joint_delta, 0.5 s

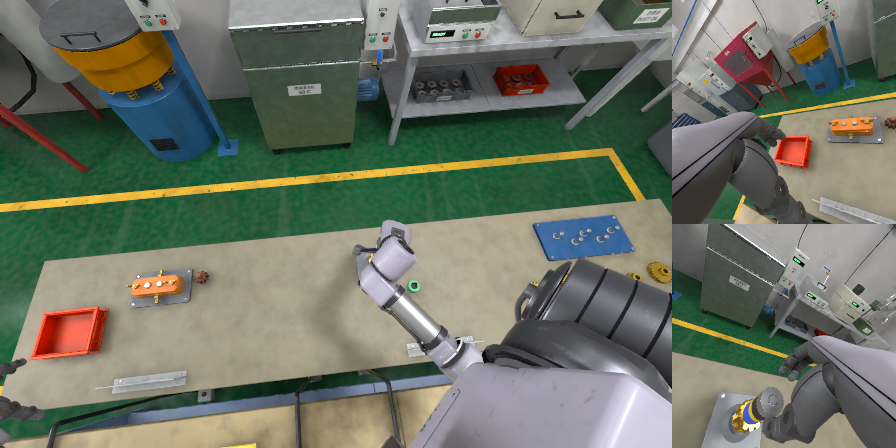R joints -24 -4 118 -36 -76 65, 298 -343 228, 2 1 -100, 45 -89 0, 59, tips 15 10 124, 24 84 126, 5 84 125, -11 40 66, -27 38 59. L joints 24 25 91 25 -78 0, 593 425 359, 0 0 -100, -100 0 0, 96, tips 15 12 123, 26 -105 124, 5 -106 125, -16 -106 122, -40 -102 103. Torso joints 720. Base. Camera 201 -43 990, 29 -30 -91, -72 -69 0

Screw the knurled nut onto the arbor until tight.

R514492568503435448501t500500500i500500500m500500500r500500499l500500500 B500500500
